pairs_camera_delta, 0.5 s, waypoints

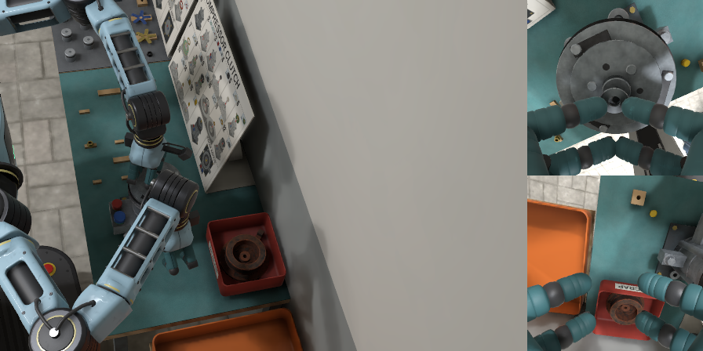R -185 152 1465, -14 55 82, -43 -78 45, 32, tips 19 -24 109, 19 24 109, -19 24 110, -19 -24 109. L -250 -3 1604, -13 55 82, -24 79 -57, 10, tips 19 12 109, 19 -13 110, -19 -6 108, -19 7 108. Base. Camera 1553, 13 -55 -82

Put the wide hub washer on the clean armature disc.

R: position x=+0 y=+0 z=+0 rotation rx=-0.1 ry=+0.3 rz=-0.3 grip=+1 thumb thumb_x=+0 thumb_y=+0 thumb_z=+0 index index_x=+0 index_y=+0 index_z=+0 middle middle_x=+0 middle_y=+0 middle_z=+0 ring ring_x=+0 ring_y=-1 ring_z=+0 | L: position x=-3 y=+7 z=+10 grip=-10 thumb thumb_x=+0 thumb_y=-3 thumb_z=-2 index index_x=+0 index_y=+5 index_z=-4 middle middle_x=+0 middle_y=+3 middle_z=-2 ring ring_x=+0 ring_y=-2 ring_z=-2 | base forward=+1 left=-1 turn_left=+0.0
